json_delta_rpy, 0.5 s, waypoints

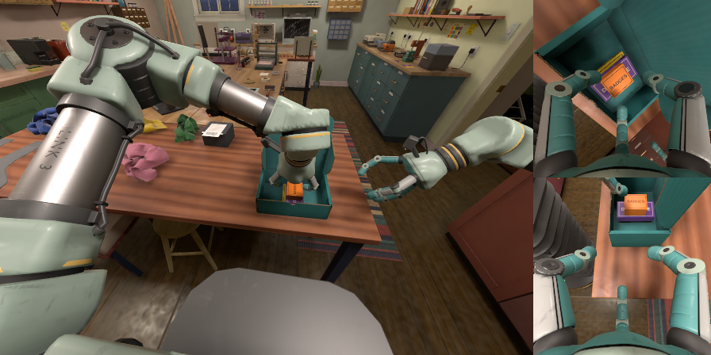R 476 -222 122, -2 74 -67, 87 -31 -38, 80, tips 0 -48 146, 41 24 146, -41 24 147. L 491 -12 119, 48 0 -88, 88 -2 48, 67, tips 0 41 147, 36 -21 147, -37 -21 147. Base. Camera 108 9 469, 72 11 -68, 14 -99 0

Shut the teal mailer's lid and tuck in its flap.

{"right": {"position": {"x": 1.6, "y": 26.3, "z": 26.1}, "rotation": {"roll": 0.6, "pitch": 9.2, "yaw": -17.6}, "grip": 0.57, "thumb": {"thumb_x": 0.0, "thumb_y": -0.3, "thumb_z": 0.0}, "index": {"index_x": 0.4, "index_y": 0.1, "index_z": 0.0}, "middle": {"middle_x": -0.4, "middle_y": 0.1, "middle_z": 0.0}}, "left": {"position": {"x": -37.2, "y": 46.2, "z": 10.7}, "rotation": {"roll": 8.5, "pitch": -10.8, "yaw": -37.1}, "thumb": {"thumb_x": 0.0, "thumb_y": 0.2, "thumb_z": 0.0}, "index": {"index_x": -0.2, "index_y": 0.2, "index_z": 0.0}, "middle": {"middle_x": 0.3, "middle_y": 0.2, "middle_z": 0.0}}, "base": {"forward": -0.1, "left": 0.0, "turn_left": 0.0}}
